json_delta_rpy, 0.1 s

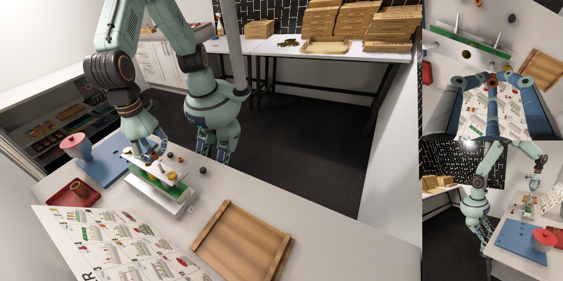R 450 254 1030, 0 0 -100, 12 99 0, 16, tips 0 -15 146, 13 8 146, -15 9 146. Base. Camera 616 687 1397, -52 -56 -65, -62 77 -17

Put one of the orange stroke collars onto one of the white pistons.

{"arm": {"position": {"x": -0.5, "y": -0.9, "z": -2.5}, "grip": 0.01}}
